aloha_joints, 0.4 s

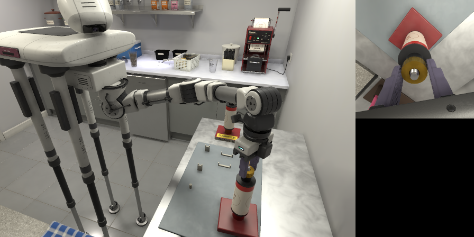R joints -19 104 80 60 82 106 162, 851 -140 243, 0 -1 -100, 45 89 -1, 37. Torso joints 687. Base. Camera 872 -641 687, -39 77 -50, 90 44 -1
[-0.324, 1.824, 1.395, 1.054, 1.423, 1.843, 2.830, 0.33, 0.687, 0.000, 0.000, 0.000]

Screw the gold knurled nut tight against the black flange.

[-0.330, 1.826, 1.400, 1.059, 1.416, 1.832, 2.653, 0.42, 0.687, 0.000, 0.000, 0.000]
